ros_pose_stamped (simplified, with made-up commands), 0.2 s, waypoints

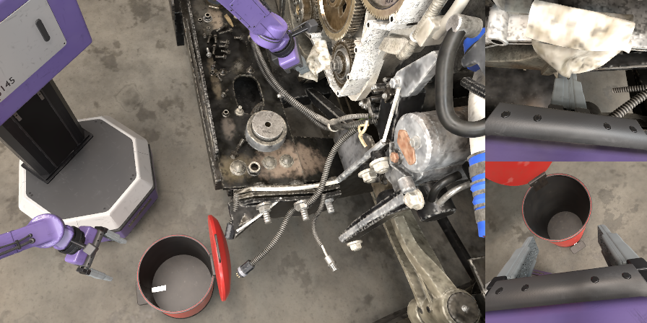R 410 -204 530, 60 18 -78, 33 -94 3, 94. L 566 505 743, 45 41 -79, 64 -77 -4, 2. Camera 744 -226 1632, -17 39 -91, 84 54 8
right_pose: {position: {x: 0.4097, y: -0.2045, z: 0.5305}, orientation: {x: -0.930, y: -0.161, z: -0.327, w: 0.042}}
right_gripper: {position: 0.0937}
left_pose: {position: {x: 0.5659, y: 0.5050, z: 0.7433}, orientation: {x: -0.892, y: -0.316, z: -0.298, w: 0.126}}
left_gripper: {position: 0.0022}

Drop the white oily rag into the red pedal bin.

right_pose: {position: {x: 0.4099, y: -0.2045, z: 0.5303}, orientation: {x: -0.930, y: -0.161, z: -0.327, w: 0.042}}
left_pose: {position: {x: 0.5608, y: 0.4905, z: 0.7641}, orientation: {x: -0.910, y: -0.273, z: -0.292, w: 0.107}}
left_gripper: {position: 0.0000}
